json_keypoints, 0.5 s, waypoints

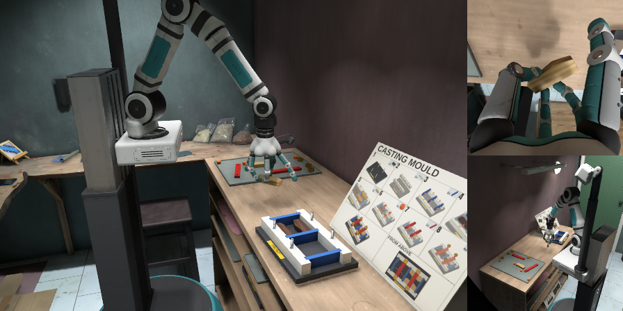R 468 -132 116, 1 1 -100, -62 -79 -1, 30, tips 0 -23 146, 95 -31 142, 14 18 146, -13 19 147, -95 -31 143. Base. Camera 295 -1234 584, 6 94 -33, 100 -7 -3
{"arm": {"points": [467.1, -133.7, 236.0, 483.3, -112.7, 116.3, 452.5, -151.9, 115.7], "thumb": [0.0, -22.8, 146.5], "index": [95.2, -31.4, 142.0], "middle": [13.6, 18.4, 146.3], "ring": [-13.5, 18.6, 146.6], "little": [-94.6, -30.6, 142.5]}, "base": [0.0, 0.0, 0.000]}

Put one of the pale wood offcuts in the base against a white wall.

{"arm": {"points": [507.5, -314.6, 233.7, 523.5, -306.6, 113.8, 492.3, -322.4, 113.6], "thumb": [0.0, -17.0, 143.7], "index": [94.8, -31.4, 142.2], "middle": [13.4, 13.6, 144.4], "ring": [-13.4, 15.4, 145.7], "little": [-94.5, -30.4, 142.6]}, "base": [0.1, 0.0, 0.000]}
